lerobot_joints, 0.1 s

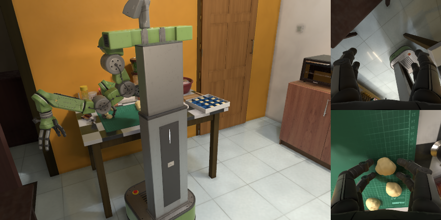R joints -38 36 -2 65 137 123 100, 500 130 23, 0 0 -100, 26 97 0, 52, tips 19 -35 147, 18 33 146, -18 33 147, -18 -34 147. L joints 87 -20 74 62 67 -157 114, 103 589 137, 0 0 -100, 69 -72 0, 126, tips 18 74 147, 18 -74 147, -18 -74 147, -18 74 147. Torso joints 690. Base. Camera -1162 665 754, 77 -50 -39, -56 -83 -4
{"right_j1.pos": -37.9, "right_j2.pos": 36.4, "right_j3.pos": -1.9, "right_j4.pos": 64.5, "right_j5.pos": 137.2, "right_j6.pos": 123.2, "right_j7.pos": 100.3, "right_grip.pos": 41, "right_thumb_x.pos": 18.9, "right_thumb_y.pos": -34.7, "right_thumb_z.pos": 146.7, "right_index_x.pos": 18.4, "right_index_y.pos": 32.9, "right_index_z.pos": 146.5, "right_middle_x.pos": -18.4, "right_middle_y.pos": 33.1, "right_middle_z.pos": 146.5, "right_ring_x.pos": -18.4, "right_ring_y.pos": -33.8, "right_ring_z.pos": 146.7, "left_j1.pos": 86.8, "left_j2.pos": -20.1, "left_j3.pos": 73.9, "left_j4.pos": 62.3, "left_j5.pos": 67.4, "left_j6.pos": -156.5, "left_j7.pos": 114.4, "left_grip.pos": 100, "left_thumb_x.pos": 18.4, "left_thumb_y.pos": 74.0, "left_thumb_z.pos": 146.6, "left_index_x.pos": 18.4, "left_index_y.pos": -74.1, "left_index_z.pos": 146.5, "left_middle_x.pos": -18.4, "left_middle_y.pos": -74.1, "left_middle_z.pos": 146.5, "left_ring_x.pos": -18.4, "left_ring_y.pos": 74.1, "left_ring_z.pos": 146.5, "t1.pos": 689.9, "forward.pos": 0.0, "left.pos": 0.0, "turn_left.pos": 0.0}

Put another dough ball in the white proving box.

{"right_j1.pos": -37.9, "right_j2.pos": 36.2, "right_j3.pos": -2.2, "right_j4.pos": 64.5, "right_j5.pos": 137.9, "right_j6.pos": 122.1, "right_j7.pos": 100.9, "right_grip.pos": 24, "right_thumb_x.pos": 18.9, "right_thumb_y.pos": -22.4, "right_thumb_z.pos": 146.7, "right_index_x.pos": 18.4, "right_index_y.pos": 21.4, "right_index_z.pos": 146.4, "right_middle_x.pos": -18.4, "right_middle_y.pos": 21.6, "right_middle_z.pos": 146.5, "right_ring_x.pos": -18.4, "right_ring_y.pos": -21.8, "right_ring_z.pos": 146.7, "left_j1.pos": 86.8, "left_j2.pos": -20.1, "left_j3.pos": 73.9, "left_j4.pos": 62.3, "left_j5.pos": 67.4, "left_j6.pos": -156.5, "left_j7.pos": 114.4, "left_grip.pos": 100, "left_thumb_x.pos": 18.4, "left_thumb_y.pos": 74.0, "left_thumb_z.pos": 146.6, "left_index_x.pos": 18.4, "left_index_y.pos": -74.1, "left_index_z.pos": 146.5, "left_middle_x.pos": -18.4, "left_middle_y.pos": -74.1, "left_middle_z.pos": 146.5, "left_ring_x.pos": -18.4, "left_ring_y.pos": 74.1, "left_ring_z.pos": 146.5, "t1.pos": 690.0, "forward.pos": 0.0, "left.pos": 0.0, "turn_left.pos": 0.0}
